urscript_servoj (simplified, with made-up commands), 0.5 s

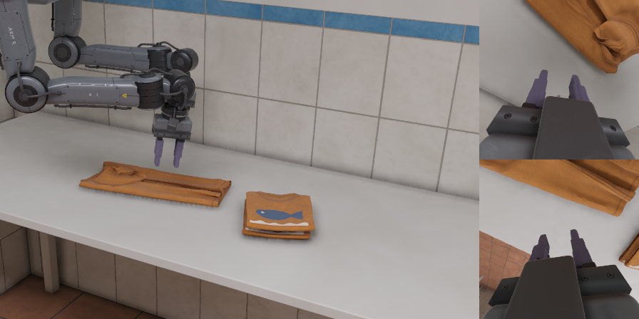R joints -1 -4 -14 95 -18 -103 -76, 377 -111 941, -14 -3 -99, 94 32 -14, 40. L joints -9 -6 -4 103 -8 -102 -60, 348 167 941, -14 -7 -99, -94 -31 15, 40. Torso joints 644. Base. Camera 652 -1584 1552, -5 93 -37, 100 7 4
right: servoj([-0.0186, -0.0711, -0.2463, 1.6505, -0.3148, -1.8061, -1.3351])
right: rq_move(147)
left: servoj([-0.1613, -0.1004, -0.0642, 1.8038, -0.1476, -1.7872, -1.0449])
left: rq_move(145)
set_torso([0.644])
set_base([0.000, 0.000, 0.0000])

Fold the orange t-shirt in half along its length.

right: servoj([0.0431, -0.0928, -0.2228, 1.5598, -0.2605, -1.7271, -1.2701])
left: servoj([0.0107, -0.1224, -0.0904, 1.5985, -0.1886, -1.7214, -1.0984])
set_base([0.000, 0.000, -0.0001])
